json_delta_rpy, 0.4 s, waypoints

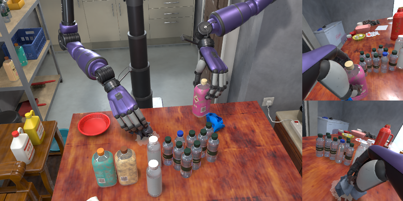R 645 0 110, 11 43 -90, 94 23 23, 0, tips 28 76 213, 36 99 219, 7 95 217, -22 94 213, -48 98 191. L 574 337 242, 28 -29 -91, -86 -51 -10, 67, tips 26 -36 218, 37 -129 220, 8 -129 219, -21 -122 213, -49 -126 191. Camera 1725 23 1132, -78 2 -63, 6 100 -4

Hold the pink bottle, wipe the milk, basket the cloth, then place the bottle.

{"right": {"position": {"x": -26.3, "y": -80.4, "z": 45.6}, "rotation": {"roll": 0.5, "pitch": 0.6, "yaw": 0.8}, "thumb": {"thumb_x": 2.0, "thumb_y": 18.0, "thumb_z": -7.2}, "index": {"index_x": -1.1, "index_y": -17.0, "index_z": -6.2}, "middle": {"middle_x": 0.2, "middle_y": -2.5, "middle_z": -1.1}, "ring": {"ring_x": 0.5, "ring_y": 0.4, "ring_z": 0.3}}, "left": {"position": {"x": -0.3, "y": -0.5, "z": 0.4}, "rotation": {"roll": 0.1, "pitch": 0.0, "yaw": 0.0}, "grip": 0.31, "thumb": {"thumb_x": 2.4, "thumb_y": -30.0, "thumb_z": -6.0}, "index": {"index_x": -0.4, "index_y": 19.1, "index_z": -4.1}, "middle": {"middle_x": -0.5, "middle_y": 10.1, "middle_z": -3.0}, "little": {"little_x": 0.0, "little_y": 0.1, "little_z": 0.0}}}
